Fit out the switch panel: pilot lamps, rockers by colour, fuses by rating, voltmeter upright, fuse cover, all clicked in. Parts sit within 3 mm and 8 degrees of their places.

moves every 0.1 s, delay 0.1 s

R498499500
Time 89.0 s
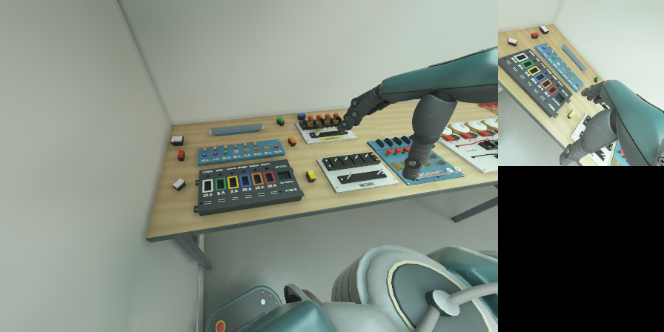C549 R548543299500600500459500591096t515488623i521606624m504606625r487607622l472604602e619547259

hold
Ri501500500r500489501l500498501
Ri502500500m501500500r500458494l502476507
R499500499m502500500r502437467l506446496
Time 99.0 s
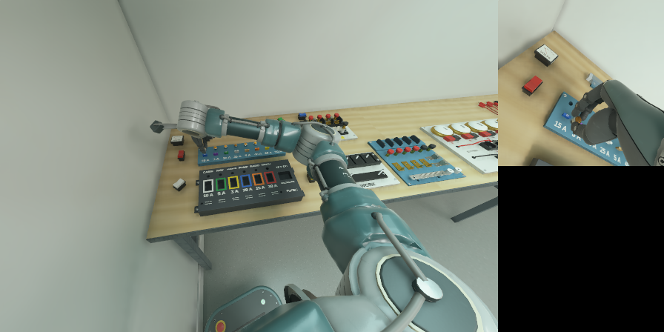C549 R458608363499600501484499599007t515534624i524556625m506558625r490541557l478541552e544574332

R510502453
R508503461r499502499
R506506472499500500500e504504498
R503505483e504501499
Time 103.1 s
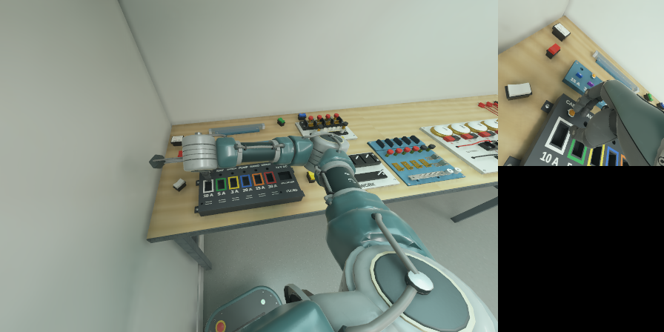C549 R465612340501600500484500599022t515528625i524566626m507565625r490540566l478540559e549579330

R499518500
R500520499i499499499
R500518497
hold
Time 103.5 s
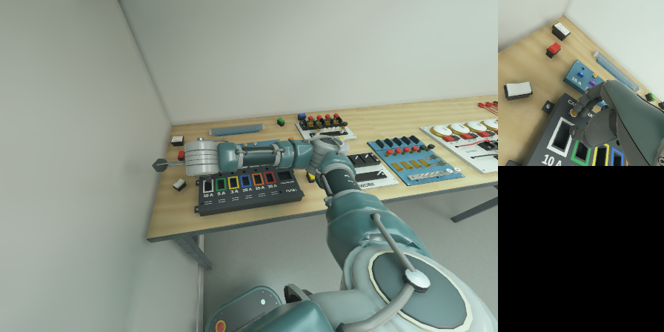C549 R465615341499600502485498599022t515528625i524564625m507565625r490540566l478540559e549581330

R501516496i500501502
hold
R502512495i501502503e502500500
R502506495i501503503
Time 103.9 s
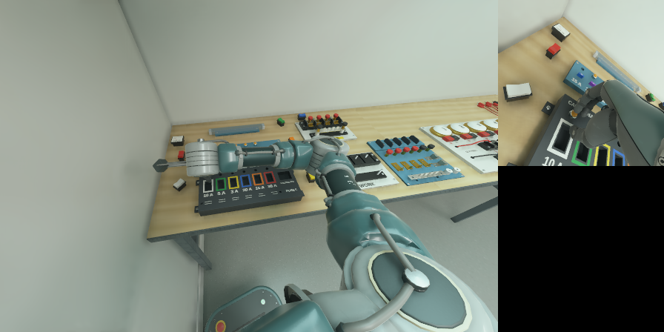C549 R465615342498600503485497599021t515528625i523563624m507565625r490540566l478540559e549581330

R501500497
R500493500i500503502
R500489509i500502501
R499487523i500501500
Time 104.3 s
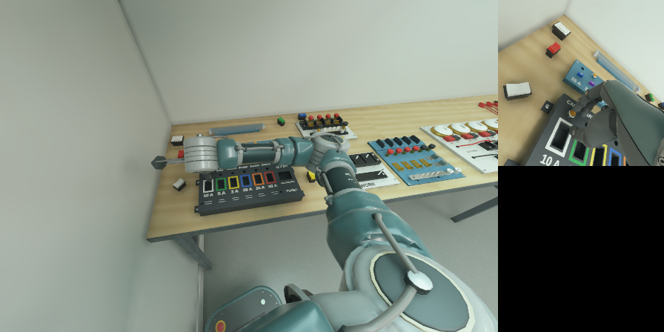C549 R465612342500600500484500599023t515528625i524567627m507565625r490540566l478540559e549578330

R498490537i500499499
R497495548i500498499
R497498553i500499499e501492502
R497499554501500501500e499493502
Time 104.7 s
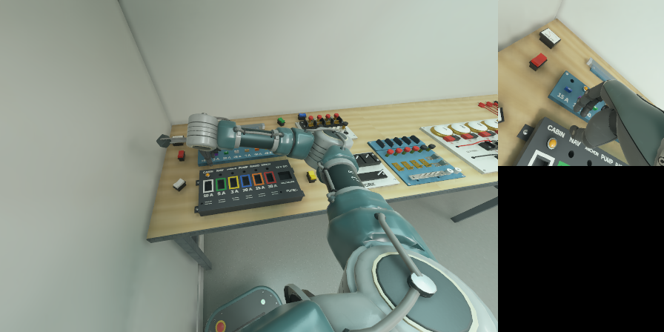C549 R464610361501600499484501599022t515528625i524565626m507565625r490540566l478540559e550575331

R497501551e495495502
R497505547e492498502
R498509536
R499514522
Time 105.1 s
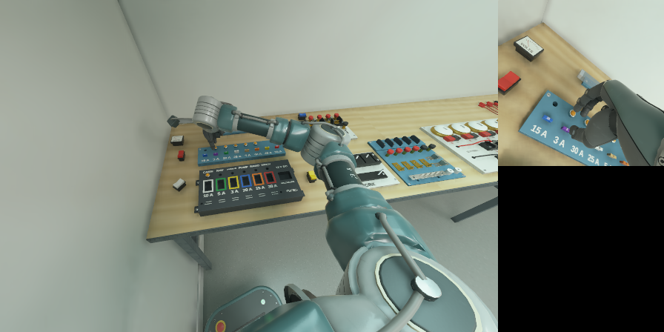C549 R464611379500600499484501599022t515528625i524565626m507565625r490540566l478540559e547573332

R499513509
R499507502
hold
hold
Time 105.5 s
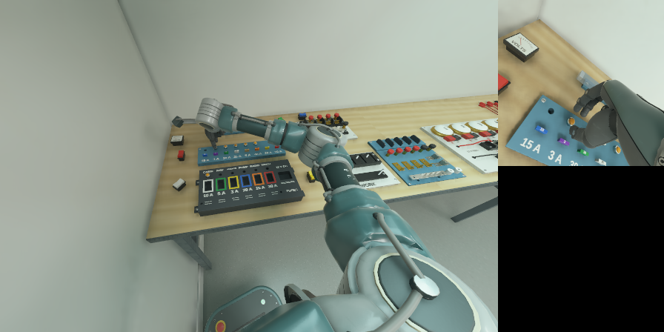C549 R464615383500600500484500599022t515528625i524565626m507565625r490540566l478540559e546575331

R499507498501500500500
R499514499
R499515499
R500511499
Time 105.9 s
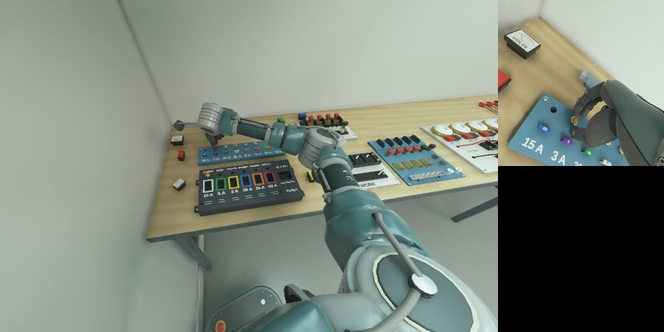C549 R464619383500600500484500599022t515528625i524565626m507565625r490540566l478540559e546577331

hold
R500502499
hold
hold
Rt500503500i500496500m500497500
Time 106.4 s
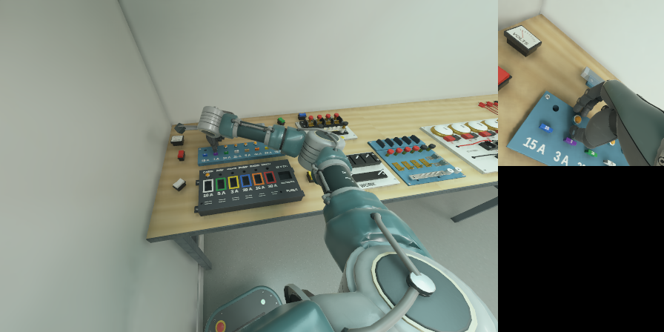C549 R464621384500600500484500599022t515528625i524565626m507565625r490540566l478540559e546578331

Rt500505500i500494500m500495500
Rt500506500i500494500m500495500
Rt500507500i500494500m500494500
R500502499t500507500i500494500m500494500
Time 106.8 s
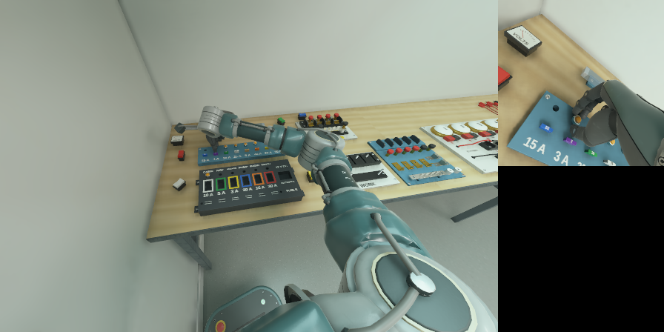C549 R463621384500600500484500599013t515531625i524559626m507560626r490540566l478540559e546578331

Rt500507500i500494500m500494500
Rt500504499i499497499m500498499
Rt500510496i499496498m499496497r500500499l501500499
Rt501515494i498495497m499494496r500500497l501500498
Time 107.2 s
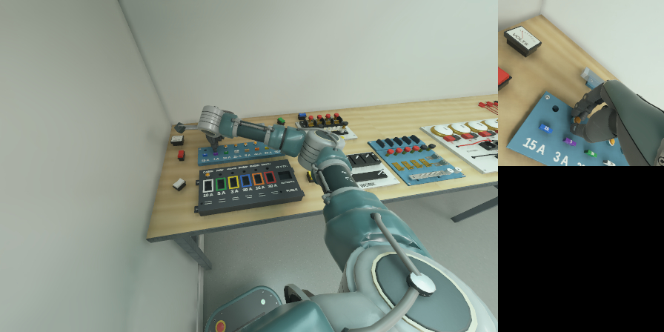C549 R463621384500600500484500599010t515532626i524556626m507557626r490540566l478540559e546578331

Rt502518493i498493497m499493496l501500497
R500501499t502517495r500500497
R500495499t501516495r500500497l501500498
R500489499m500492497r500500497l501500498
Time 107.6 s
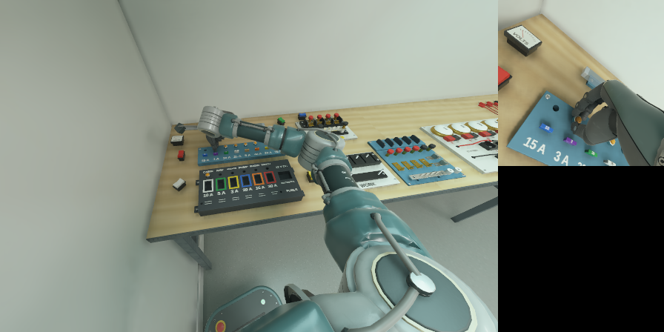C549 R464620384500600500484500599007t515534624i524556625m506557625r490540562l479540556e546578331

R500482498r500500497l500500498
R501479495t500511497i499495498m500494498r500500497l500500498
R502478487l500500498
R505479477r500501498l500501498e509490501
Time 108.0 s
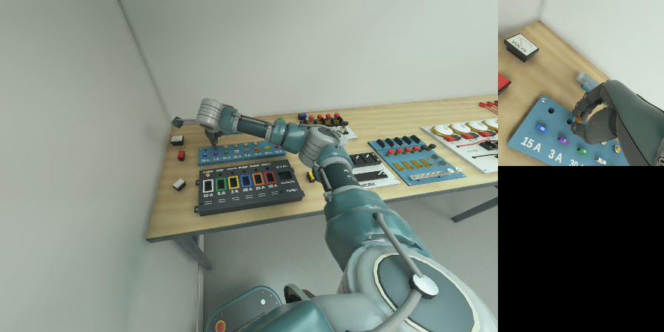C549 R464614382500600500484500599008t515534625i524556625m506557626r490540559l479540554e546576331

R508485465r500501498l500501498
R511492456
R512498450499500499500t501514496i499494498m500493497r500501499l500501499
R513499449t501515495i499493498m500492496l500501499
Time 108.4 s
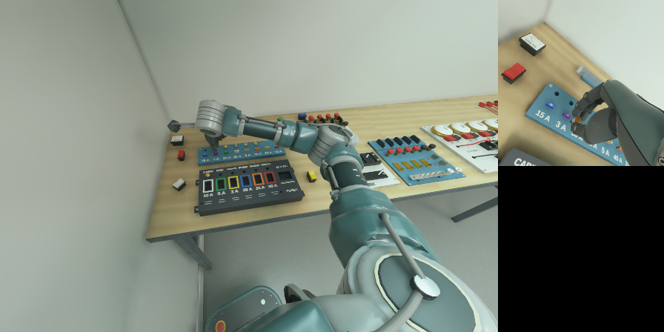C549 R468608367500600501484499599008t515534625i524556625m506557626r490541557l478541552e552574331

R512501452t501516495r500502499e513502496
R510503457
R507504467
R505506478
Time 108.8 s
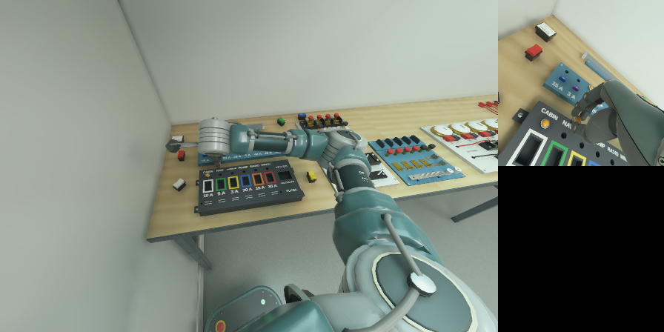C549 R472609349500600501484499599007t515534625i524556625m506558626r490542556l478542551e557575329

R502504489
R500501496499500500500
hold
hold
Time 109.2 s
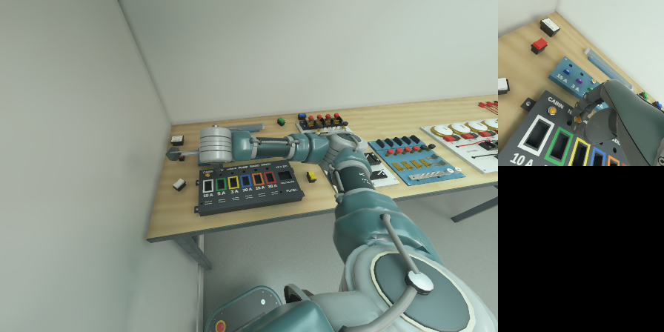C549 R473611345500600500484500599007t515534625i524556625m506558626r490542556l478542551e558577329

R500502498
R500505498
R500506499
R500505499
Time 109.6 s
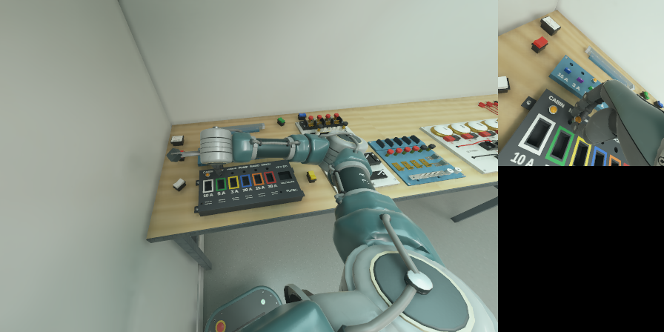C549 R473612345500600500484500599007t515534625i524556625m506558626r490542556l478542551e558577328

R499506499
R499507498
R500507498
R500506499
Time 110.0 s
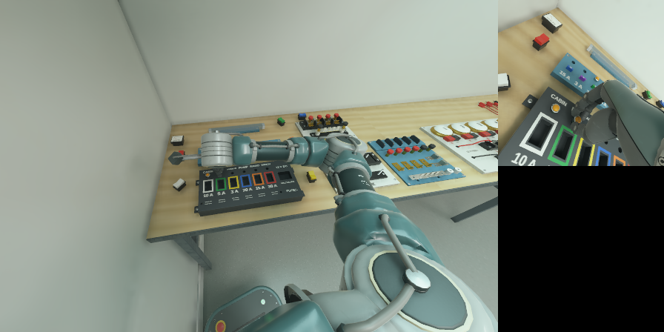C549 R473615345500600500484500599007t515534625i524556625m506558626r490542556l478542551e559578328

hold
hold
hold
Rt500508498i499496499m500495498
Rt500499500i500499500m500499500
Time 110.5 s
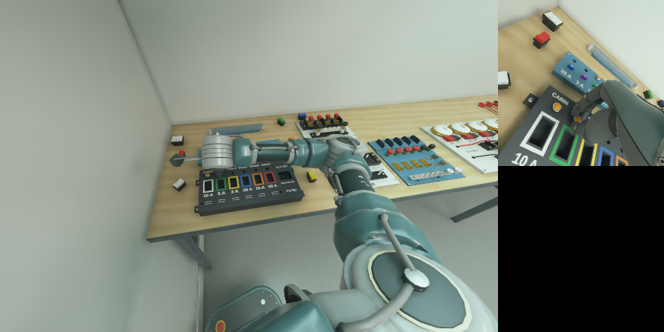C549 R473616345500600500484500599007t515535625i524556626m506558626r490542556l478542551e559579328

Ri500501500m500501500
Rt500499500i500502500m500502500
Rt500499500i500502500m500502500
Rt500498500i500503500m500503500
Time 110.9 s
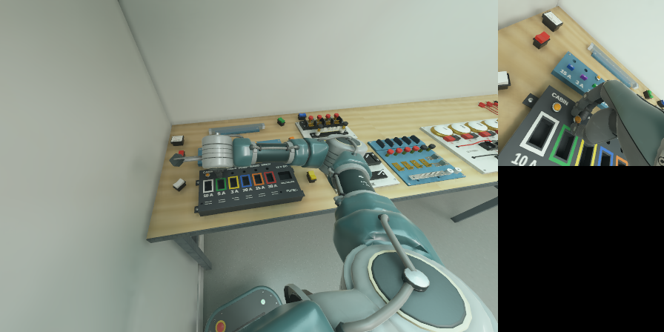C549 R473616345500600500484500599011t515533625i525557626m507559626r490542556l478542551e559579328

Rt500494499i500509499m500506499r500500503l500499503
Rt500496499i499507499r500499504
Rm500503500r500497504l501498506
Ri499501500r500498505
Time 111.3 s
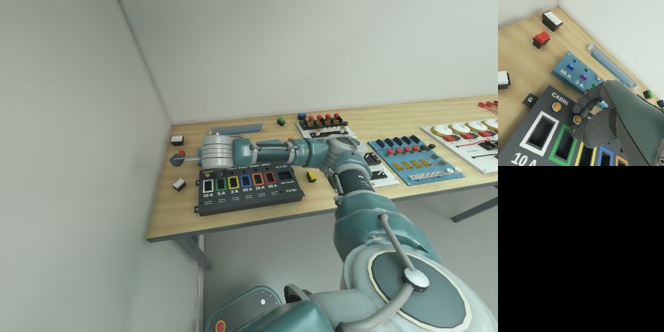C549 R474616345501600500484500599022t515528624i524565625m507565625r491542559l478541554e559579328

R499496499r500499505l500500503
R499490499l500500502
R501487497l500500502
R504489493r500500502
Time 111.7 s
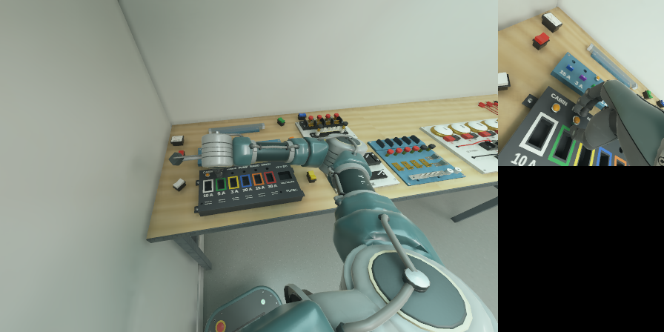C549 R473613345500600500484500599023t515528624i524566625m507565626r491540564l478540558e559578328

R506494490
R506498490
R505503492
R502507496e504501498
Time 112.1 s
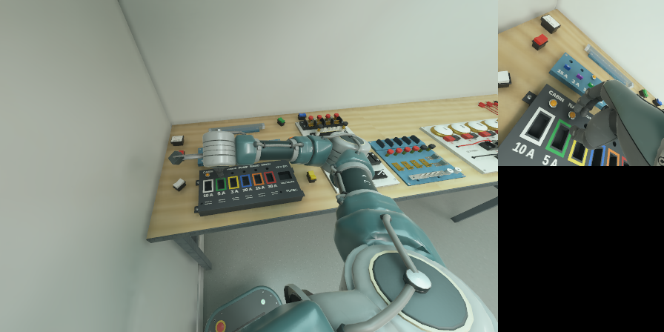C549 R476611342500600500484500599023t515528624i524566625m507565626r491540566l479540559e560578328

R500512498e503503498
R499518500e503506497
R500521499e503507497
R501521497i501503502
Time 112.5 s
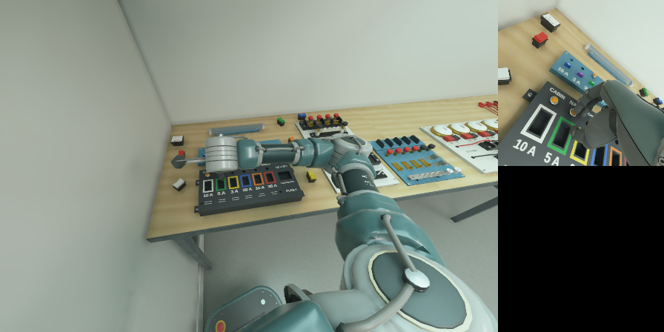C549 R476614343499600502485498599021t515528624i523563624m507565626r491540566l479540559e561578328

R501519496i501505503
R501519495496500497500i502506504
Ri502508505
Ri502509505
R501516495i502510505
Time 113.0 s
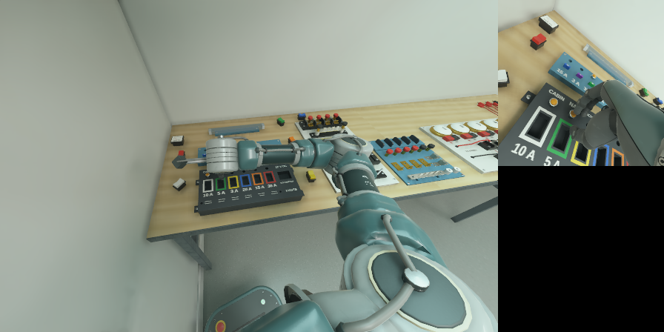C548 R475614344498600503486496599020t515528624i523560624m507565626r491540566l479540559e561578328

R501510495i502511504
R500504497i502512503
R500498500i502512502
R499494509
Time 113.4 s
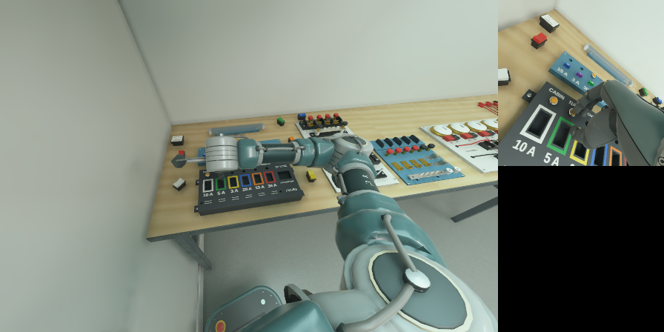C549 R476613343499600501485499599022t515528624i524564626m507565626r491540566l479540559e561578328

R498490521i500500499
R498491534i499494498
R498495546i499493498
R497498554501500500500i499496499e499493502
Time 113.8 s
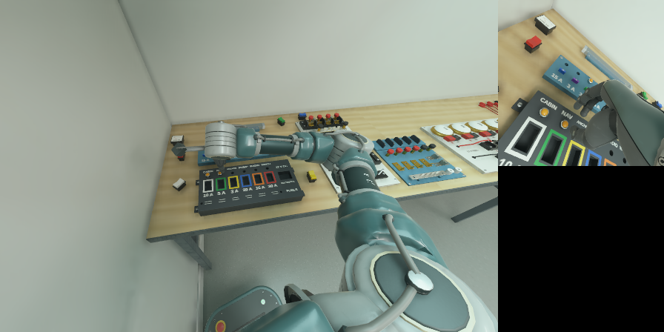C549 R476610353501600499485501599024t515528624i525568626m507565626r491540566l479540559e561575328

R497499556e495494503
R497501553e491495504
R497505549
R497510538502499501500
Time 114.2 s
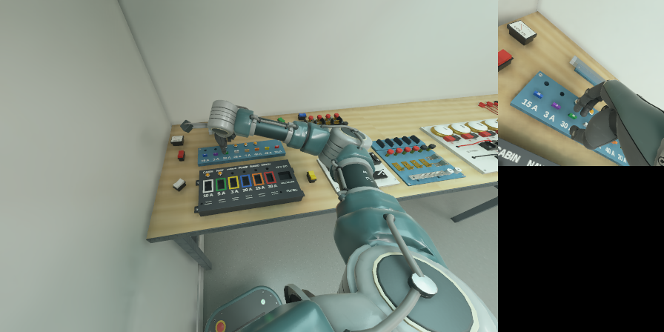C549 R475611376500600499485501599023t515528624i524566625m507565626r491540566l479540559e557573330

R498515523
R499514509
hold
hold
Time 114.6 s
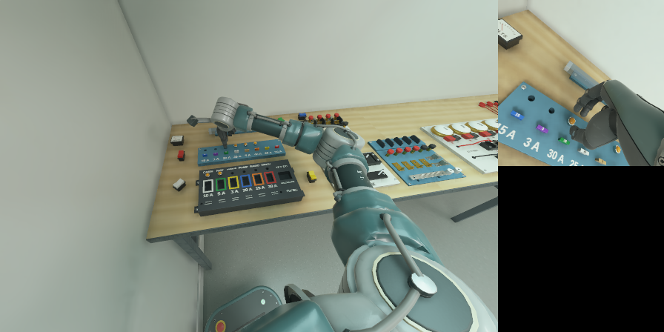C549 R474616385500600500484500599023t515528624i524566625m507565626r491540566l479540559e556575329

R500499499
R500500499
hold
R499501499
R499506499500500499500
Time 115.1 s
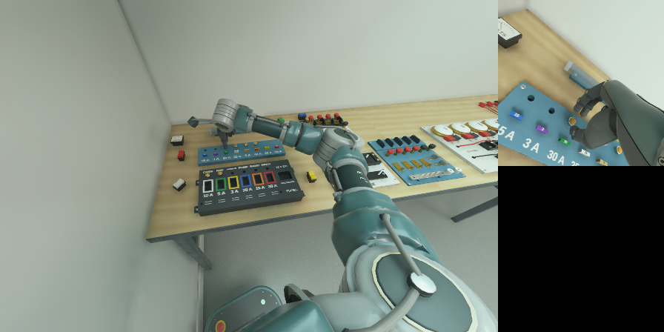C549 R474616385500600501484499599023t515528624i524566625m507565626r491540566l479540559e556575329

R500511499499501499500
R500512499
R500510499
hold
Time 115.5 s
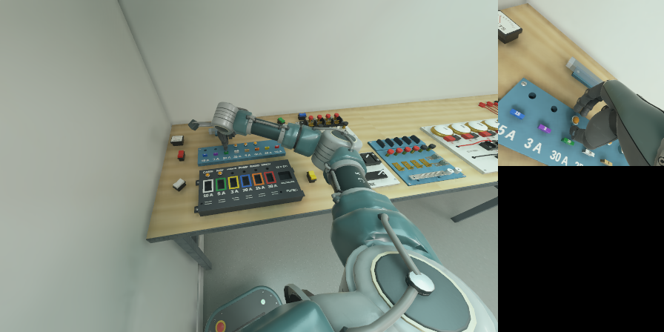C549 R475620385500600499485501599023t515528624i524566625m507565626r491540566l479540559e555577329

R499501499
Rt500501501
hold
Ri500497500m500497500
Rt500506500i500495500m500494500
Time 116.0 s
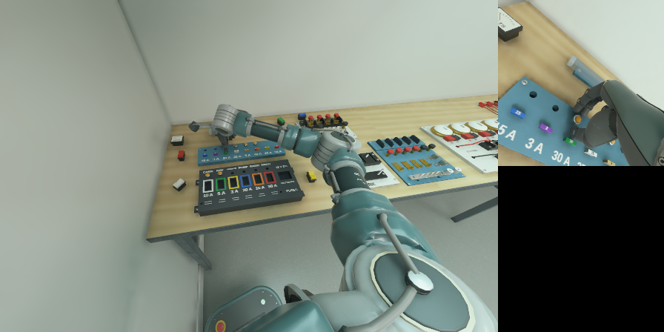C549 R474621386500600500485500599022t515528625i524565625m507565626r491540566l479540559e555578329

Rt500507500i500495500
Ri500495500m500494500
R500502499t500508499i500495500m500494500
Rt500508499i500495500m500497500
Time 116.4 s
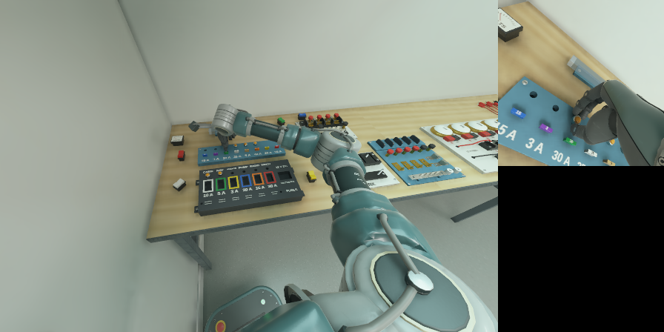C549 R474621386500600499485501599011t515532625i524559626m507558626r491540566l479540559e555577330

Rt500503499i500494500m500500499
Rt501508498i499497499m499496498
Rt501513496i499496498m499492497r500500497l500500498
Rt502518494i498494497m499490496
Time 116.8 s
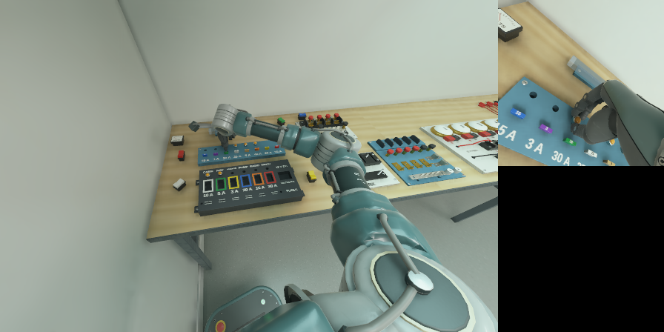C549 R474621386500600499485501599009t515533625i524557626m506558626r491540566l479540559e555577329

R500501499m500492496l501500497
R500496499i498493497m500492496r500500497
R500489499l501501498
R500482498r500500497l500500498
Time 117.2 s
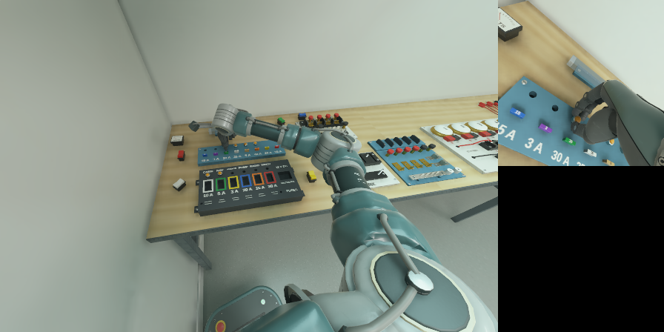C549 R475619385500600499485501599007t515535625i524557625m506557626r491540562l479540556e555577329

R500479495
R502478487r499500497l500500498e506489501
R505479477
R509485464
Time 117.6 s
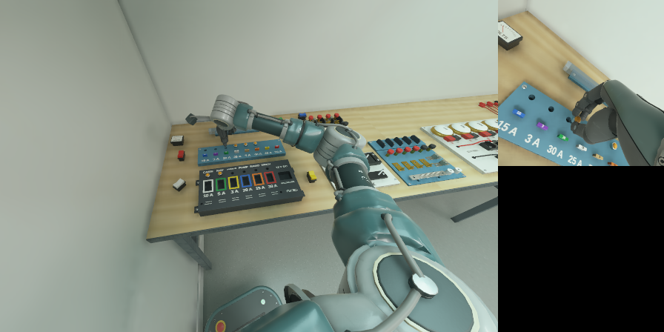C549 R475611382500600500485500599007t515535625i524557625m506557626r490540559l479540554e556574330

R511493455t500516494r500501498l500501498
R513498450
R513500449
R512501452e516501493
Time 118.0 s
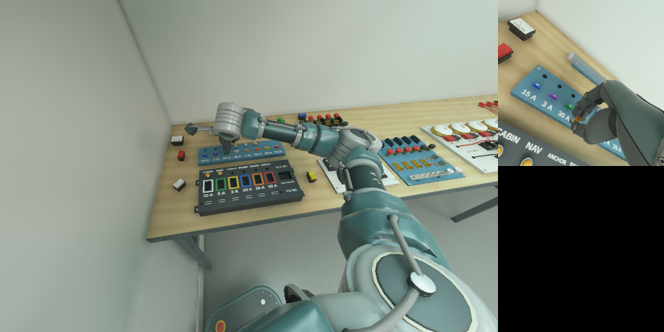C549 R480609364500600500485500599007t515535624i524557625m506557626r490541557l478541552e564574327

R510502457t500516495r500502499l500501499e512498495
R507504467
R505505478
R502504488
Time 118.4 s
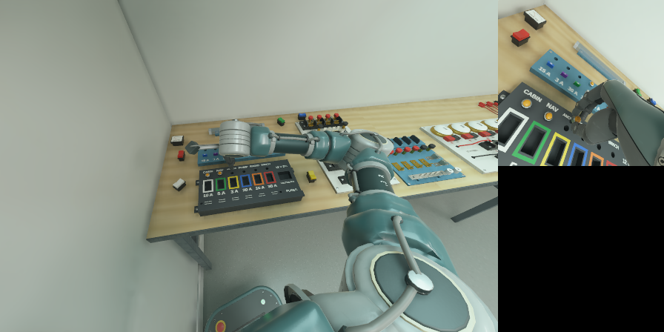C549 R484610349500600501485499599007t515535625i524557625m506557626r490542556l478542551e569574325

R500501495499500500500
hold
hold
R499502500
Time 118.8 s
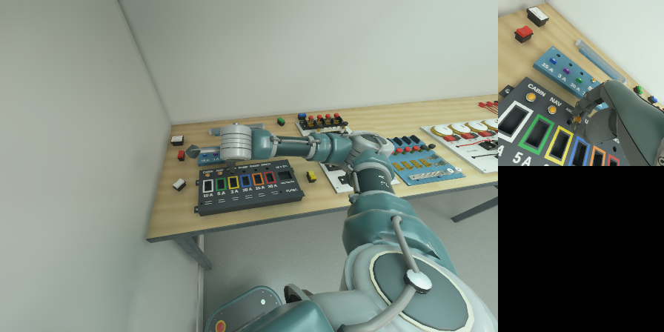C549 R484610347500600500485500599007t515535625i524557625m506557626r490542556l478542551e570574325

R499505500
R499506499
R499505499500499500500
R499505499
